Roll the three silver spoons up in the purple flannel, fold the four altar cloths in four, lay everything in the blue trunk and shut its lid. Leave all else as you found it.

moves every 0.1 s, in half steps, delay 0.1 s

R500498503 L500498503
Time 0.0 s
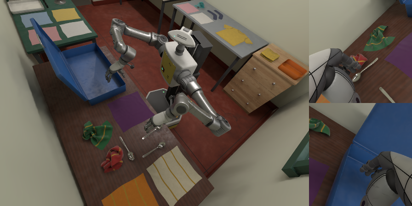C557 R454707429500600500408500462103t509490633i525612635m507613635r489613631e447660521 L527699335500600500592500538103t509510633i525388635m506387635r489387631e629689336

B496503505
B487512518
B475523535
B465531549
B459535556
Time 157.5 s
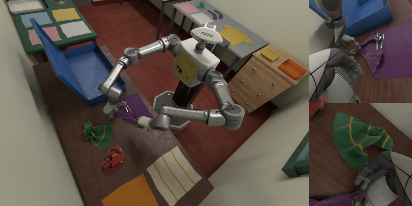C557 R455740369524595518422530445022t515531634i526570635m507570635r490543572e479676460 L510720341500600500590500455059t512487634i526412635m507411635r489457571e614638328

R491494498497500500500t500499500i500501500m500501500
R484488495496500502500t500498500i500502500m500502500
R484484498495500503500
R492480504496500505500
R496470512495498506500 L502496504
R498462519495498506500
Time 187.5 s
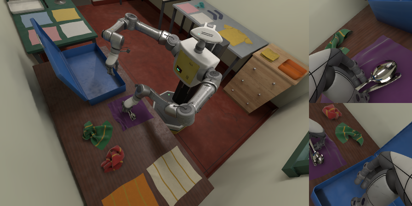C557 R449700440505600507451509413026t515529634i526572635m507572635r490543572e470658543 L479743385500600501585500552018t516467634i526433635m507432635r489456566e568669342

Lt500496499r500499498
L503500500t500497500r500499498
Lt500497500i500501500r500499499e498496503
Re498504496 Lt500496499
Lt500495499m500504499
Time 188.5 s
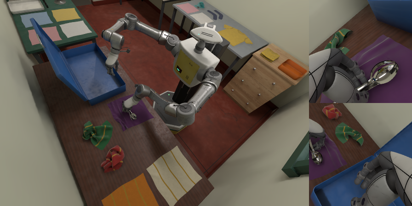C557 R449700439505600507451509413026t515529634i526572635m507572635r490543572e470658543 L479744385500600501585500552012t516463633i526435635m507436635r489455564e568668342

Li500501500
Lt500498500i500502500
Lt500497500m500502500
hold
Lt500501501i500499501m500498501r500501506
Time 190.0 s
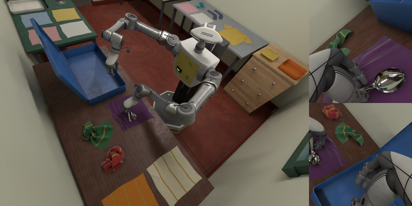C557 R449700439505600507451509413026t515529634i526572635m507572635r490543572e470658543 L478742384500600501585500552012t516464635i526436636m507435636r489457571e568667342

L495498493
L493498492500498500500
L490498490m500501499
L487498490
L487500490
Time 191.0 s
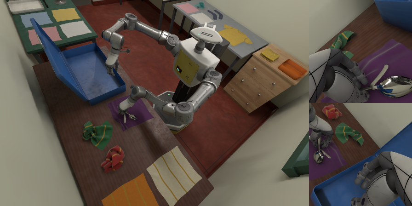C557 R449700439505600507451509413026t515529634i526572635m507572635r490543572e470658543 L472742379501600499584500554012t516464634i526436636m507436635r489457571e566668344

hold
hold
L502488501502498501500t500502500i500497499m500497500
L503476500
L503470500500498500500t499505500i500494500m500494500
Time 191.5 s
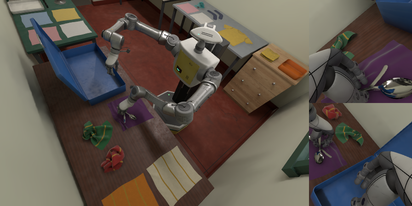C557 R449700439505600507451509413026t515529634i526572635m507572635r490543572e470658543 L472740379500600500584500554015t516465634i526434635m507434635r489457571e566667343

L503470500500498500500t500502500i500497500m500498500
L503474500t499505500i500495500m500495500
L503478500500498500500t500502500i500498500m500498500
L504484498t499505500i500495500m500495500
L504490498500498500500t500502500i500498500m500498500
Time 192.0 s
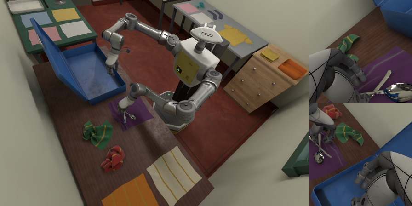C557 R449700440505600507451509413026t515529634i526572635m507572635r490543572e470658543 L472734379500600500583500556026t515470634i526428635m507428635r489457571e567664343

Lt499505500i500495500m500495500
L505498497t500502500i500498500m500498500
L507498495500498500500t499505500i500495500m500495500
L508498493t500502500i500498500m500498500
L508498493t499505500i500496500m500495500
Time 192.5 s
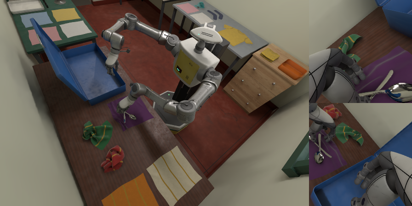C557 R449700439505600507451509413026t515529634i526572635m507572635r490543572e470658543 L473734378500600500582500557037t514476634i526422635m507422635r489457571e567663343

L509498495t500502500i500499500m500498500
L511498493t499505500i500496500m500496500
L510500490502498501500t500502500i500498500m500499500e507496495
L511500489t499505500i500495500m500496500e505494497
L513498487t500502500i500498500m500499500e507502495
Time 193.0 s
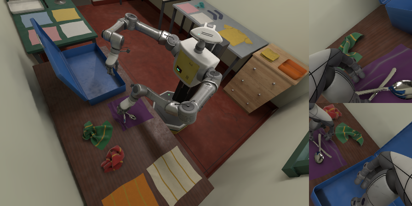C557 R449700439505600507451509413026t515529634i526572635m507572635r490543572e470658543 L475734376500600501582500557046t514480634i526418635m507418635r489457571e569662341

L516498487t499505500i500496500m500496500e508506493
L516500487500498500500t500501500i500499500m500498500
L517500485t499504500i500496500m499495500
L515500484t500501500i500499500m499499500
L516498482t499504500i500496500m500496500
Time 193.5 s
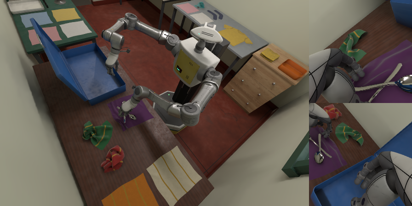C557 R449700439505600507451509413026t515529634i526572635m507572635r490543572e470657543 L478735372500600501581500558056t513485634i526413635m507413635r489457571e573663338

L516500482t500501500i500499500m500499500
L518500481t499504500i500496500m500496500
L519502482t500501500i500499500m500499500
L519502482500498500500t499504500i500496500m500496500
L519502482t499507500i500493500m500494500
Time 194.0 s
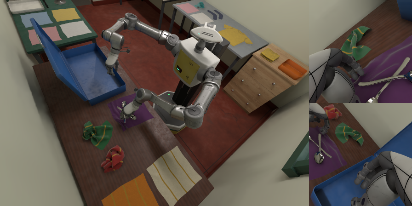C557 R449700439505600507451509413026t515529634i526572635m507572635r490543572e470657543 L482735367500600501581500559062t512488634i526410635m507409635r489457571e578663335

L513500487t498510500i500490500m500491500
Lt498511500i500489500m500489500
Lt498511500i500490500m500489500
Lt498510500i499493501m500489500
Lt499508499i499495501m500491500
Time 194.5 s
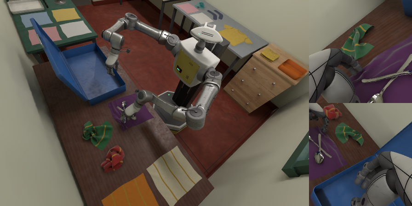C557 R449700440505600507451509413026t515529634i526572635m507572635r490543572e470657543 L483735366500600501581500559096t509505634i526393636m507393635r489457571e579663334

Lt499505499i500495499
Li500496499
hold
hold
hold
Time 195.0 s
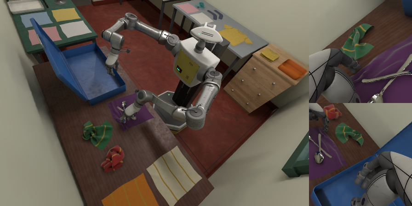C557 R449700439505600507451509413026t515529634i526572635m507572635r490543572e470657543 L483735366500600501581500559103t509510633i525388635m507388635r489457571e579663334

hold
L503506500
L503514500
L503518500e496506502
L503518500e496508502
L503516500
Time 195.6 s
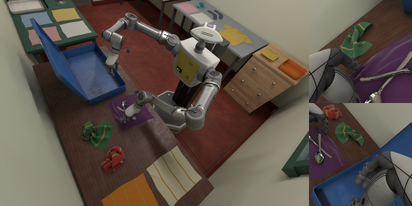C557 R449701439505600507451509413026t515529634i526572635m507572635r490543572e470658543 L483739366500600501581500559103t509510633i525388635m507388635r489457571e579665335

L503518500
L504518501
L504518501
hold
hold
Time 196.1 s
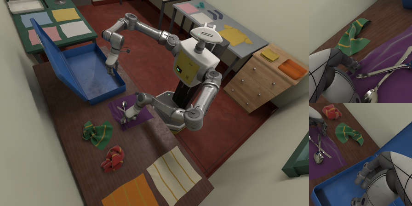C557 R449700439505600507451509413026t515529634i526572635m507572635r490543572e470658543 L484744366500600501581500559103t509510633i525388635m507388635r489457571e578668335

hold
hold
hold
Lt500498501i500502501m500502500
L501498498
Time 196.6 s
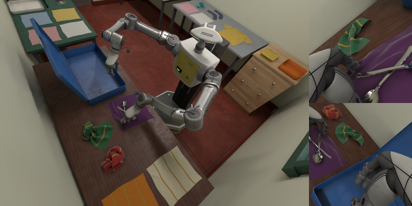C557 R449700439505600507451509413026t515529634i526572635m507572635r490543572e470658543 L484743366500600501581500559103t509510633i525388635m507388635r489457571e579668335

Lt500497501i500501500
L501498498t500499500i500501500
L501500498t500496501i500502500m500503500r500500499
Lt500495501i500503501m500504500r500500497
Lt500494501i500503501m500504500
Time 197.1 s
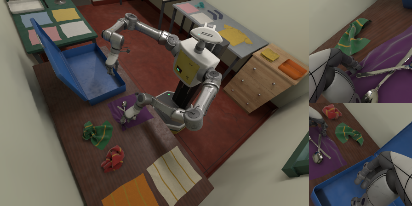C557 R449700439505600507451509413026t515529634i526572635m507572635r490543572e470658543 L483744365500600501581500559098t509506634i525391636m507392635r489457570e578668335

Lt500496501r500500497
L501498498t499497500i500502500m500502500r500500497
Lt499498500i500502500m500502500r500500497
Lt499498500r500499497
Lt499499500
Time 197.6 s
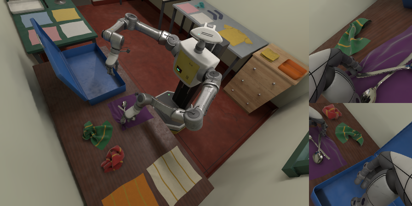C557 R449700439505600507451509413026t515529634i526572635m507572635r490543572e470658543 L483744365500600501581500559089t510501635i525395636m507395635r489456565e578668335

Lt499498500i500501500m500501500r500499499
L501498498t499498500
Lt499499500i500501500m500501500
Lt499505499i500498499m500499500r500501507
L502498501t499504499i500497499m500501500
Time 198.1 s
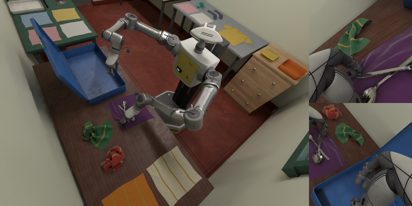C557 R449700439505600507451509413026t515529634i526572635m507572635r490543572e470658543 L483744365500600501581500559088t510501635i525396636m507396635r489456566e578668335

Lt499499500i500499500m500503500r500501504
Lt500496500i500501500r500499498
Lt500501499i500501500m500501500r500500501
Lt500500499i500503500
L501498498i500501500m500503500
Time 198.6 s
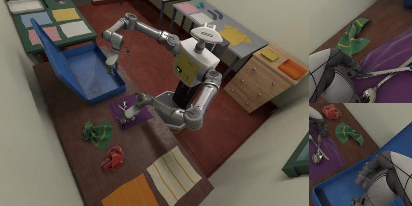C557 R449700439505600507451509413026t515529634i526572635m507572635r490543572e470658543 L483743365500600501581500559088t510502634i525396636m507398635r489456570e578668335

Lt500495501i500502500m500505500r500500498
Lt500499500m500499500r500500501
Lt500499500i501500500m500499500r500500501
Lt500502500m500501500
Lt500497500i500501500m500504500r500500499
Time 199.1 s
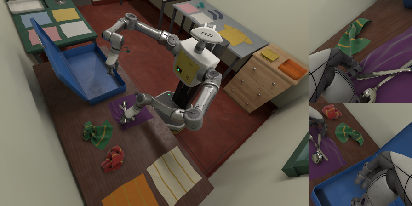C557 R449700439505600507451509413026t515529634i526572635m507572635r490543572e470658543 L483743365500600501581500559085t510500634i526397636m507400635r489456571e578668335

L501498498t500499500i500500499m500499500r501500500
Lt500501500m500501500r501500500
Lt500497500i500502500m500504500r500500499
Lt500499500m500501500r499500500
Lt500501500m500501500
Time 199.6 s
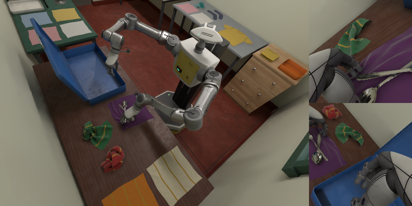C557 R449700439505600507451509413026t515529634i526572635m507572635r490543572e470658543 L482743365500600501581500559079t511497634i526399635m507404635r489456571e578668335

Lt500497500i500504500m500502500r500500499
L501498498t500500499i500501500m500501500r500500501
Lt501497500i500503500
Lt500499500m500502500r500500501
Lt500495501i500504500m500504500r500500498
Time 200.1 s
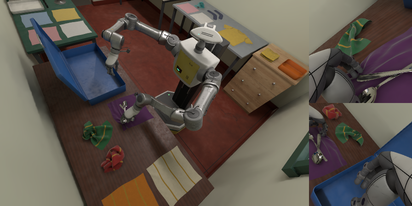C557 R449700439505600507451509413026t515529634i526572635m507572635r490543572e470658543 L482743365500600501581500559076t511496634i526403635m507404635r489456572e578668335

Lt500497500i500502500m500501500r500500499
L501498498t500499500m500501500
Lt500496500i500503500m500503500r500500499
Lt500501500i500501500m500499500r500500501
Lt500497500i500503500m500501500
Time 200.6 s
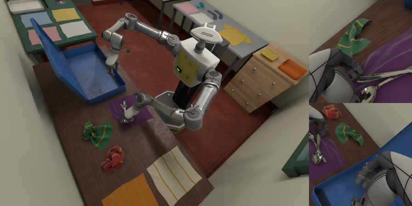C557 R449700439505600507451509413026t515529634i526572635m507572635r490543572e470658543 L482743365500600501581500559069t512492634i525406635m506408635r489456570e578668335

Lt500498500m500502500r500500501
L500498500t500495500i500503500m500504500r500500497
Lt500499500i500501500m501500500r500500501
Lt500499500i500502500m500501500r500500501
hold
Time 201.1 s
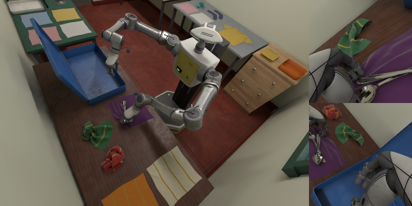C557 R449700439505600507451509413026t515529634i526572635m507572635r490543572e470658543 L482743365500600501581500559065t512490634i525409635m507409635r489457571e578668335

Li500501500m500501500
L501498498t500495500i500502500m500503500r500500498
Lt500495500i500502500r500500497
Lt500495500i500503500r500500497
Lt500496500i500503500m500503500r500500497
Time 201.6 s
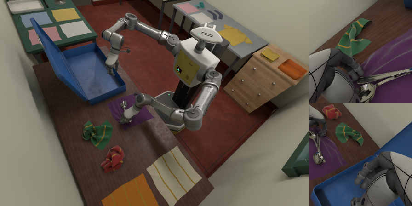C557 R449700439505600507451509413026t515529634i526572635m507572635r490543572e470658543 L482743364500600501581500559058t513486634i525412635m507412635r489456569e578668335

Lt500496499i500504500m500504499r500500497
Lt500500499i500501500m500502500r500500504
L501500498t500498500i500501500m500501500r500500504
Lt500499500i500502500m500501500r500500504
L501498498t500497500i500502500
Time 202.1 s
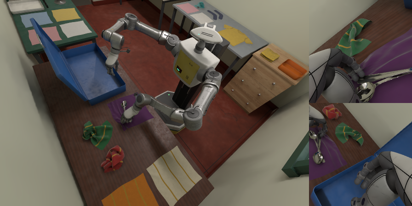C557 R449700439505600507451509413026t515529634i526572635m507572635r490543572e470658543 L481744364500600501581500559052t513483634i525415635m507415635r489457571e578668335

L501498498t500495500i500503500m500503500r500500498
Lt500494500i500503500m500503500r500500497
Lt500501500i501500500m500501500r500500501
Lt500502500i500499500
Lt500503500
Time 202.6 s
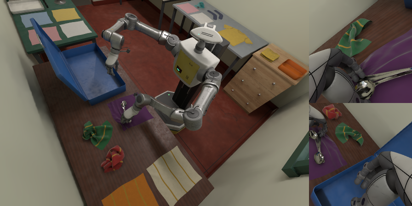C557 R449700439505600507451509413026t515529634i526572635m507572635r490543572e470658543 L481744364500600501581500559048t513481634i526417635m507417635r489457571e578668335

Lt500501500
Lt500502500i500498500m500498500
Lt499505500i500495500m500495500
Li500495500m500495500
hold
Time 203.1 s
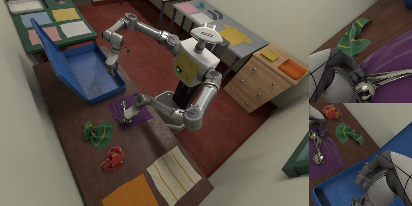C557 R449700439505600507451509413026t515529634i526572635m507572635r490543572e470658543 L481744364500600501581500559057t513486634i525413635m507413635r489457572e578668335

hold
hold
hold
hold
L503482500t500503500i500497500m500497500
L504468501t500501500i500499500m500499500
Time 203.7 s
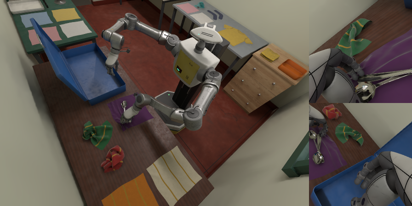C557 R449700439505600507451509413026t515529634i526572635m507572635r490543572e470658543 L481743364500600501581500559059t512487634i525412635m507411635r489457572e578668335

L503462502t499504500i500496500m500496500
L505466504t500501500i500499500m500499500e498478503
L503470505t499504500i500496500m500496500e498480503
L503476505t500501500i500498500m500498500e498484503
L502486507t499505500i500495500m500495500
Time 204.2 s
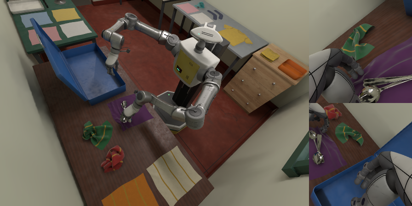C557 R449700439505600507451509413026t515529634i526572635m507572635r490543572e470658543 L482735365500600501581500559068t512491634i526407636m507407635r489457572e579662335

L502492507t500502500i500498500m500498500
L499496512t499505500i500496500m500496500
L494498518t500502500i500498500m500498500
L489498524t499505500i500495500m500495500
L486498527t500502500i500498500m500498500
